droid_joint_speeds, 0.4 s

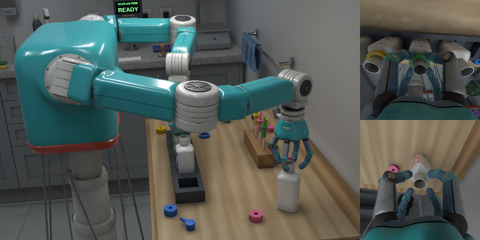R joints 73 48 -66 67 -95 88 -111, 572 -297 153, 0 0 -100, 81 -59 0, 45, tips 0 -29 123, 29 0 123, 0 29 123, -29 0 123. L joints 87 21 -82 109 -95 82 63, 313 -11 146, 0 -1 -100, 74 -67 0, 36, tips 0 25 122, 25 0 123, 0 -25 122, -25 0 122. Torso joints 531. Base. Camera 209 -1342 730, 7 92 -38, 99 -9 -5

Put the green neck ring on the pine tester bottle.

[-0.03, -0.01, -0.01, -0.01, -0.01, -0.03, -0.01, 0.83, 0.000, 0.025, 0.000, -0.022, 0.000, 0.000, 0.000, -0.027, 0.001, 0.025, 0.000, 0.000, 0.00, 0.00, -0.01, 0.00, -0.01, 0.00, 0.00, 0.62, 0.000, 0.022, 0.003, 0.024, 0.000, 0.004, 0.000, -0.025, 0.003, -0.024, 0.000, 0.003, 0.000, 0.000, 0.000, 0.000]
